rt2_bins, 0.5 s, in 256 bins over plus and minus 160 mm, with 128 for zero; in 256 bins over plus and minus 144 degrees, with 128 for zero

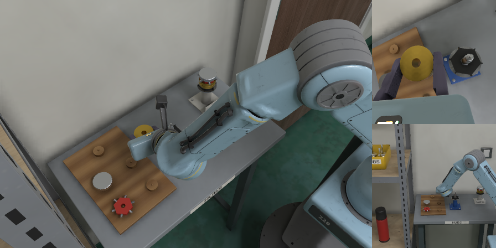R 393 -467 123, -20 -80 -57, -97 24 -1, 48. Camera 650 -51 805, -39 -45 -80, -75 66 0

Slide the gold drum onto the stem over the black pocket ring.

0 111 133 149 128 128 129 120
